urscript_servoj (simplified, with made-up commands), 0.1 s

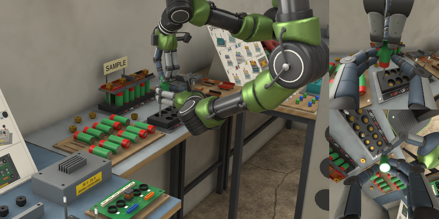R joints -43 -1 109 -40 -97 -110, 406 -10 1029, 0 0 -100, -81 58 0, 17, tips 0 -18 145, 12 17 147, -12 16 147. L joints -19 -23 82 113 -57 -38, 397 -3 987, 87 -49 -1, -49 -87 0, 31, tips 0 25 145, 12 -23 147, -12 -23 147. Torso joints 816. Base. Camera -150 1258 1463, 37 -85 -37, -91 -41 2
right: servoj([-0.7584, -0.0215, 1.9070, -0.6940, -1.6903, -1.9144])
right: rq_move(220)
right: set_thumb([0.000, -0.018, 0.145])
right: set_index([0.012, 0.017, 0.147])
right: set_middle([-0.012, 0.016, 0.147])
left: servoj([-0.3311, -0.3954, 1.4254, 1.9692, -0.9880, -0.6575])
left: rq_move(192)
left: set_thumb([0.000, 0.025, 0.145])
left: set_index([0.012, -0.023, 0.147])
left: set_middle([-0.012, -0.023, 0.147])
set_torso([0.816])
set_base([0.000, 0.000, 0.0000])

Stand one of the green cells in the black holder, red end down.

right: servoj([-0.7574, -0.0230, 1.9083, -0.6938, -1.6895, -1.9149])
right: rq_move(250)
right: set_thumb([0.000, -0.009, 0.142])
right: set_index([0.012, 0.009, 0.144])
right: set_middle([-0.012, 0.009, 0.145])
left: servoj([-0.3188, -0.4149, 1.4385, 1.9639, -1.0002, -0.6596])
left: rq_move(189)
left: set_thumb([0.000, 0.025, 0.146])
left: set_index([0.012, -0.025, 0.147])
left: set_middle([-0.012, -0.025, 0.147])
set_base([0.000, 0.000, -0.0001])
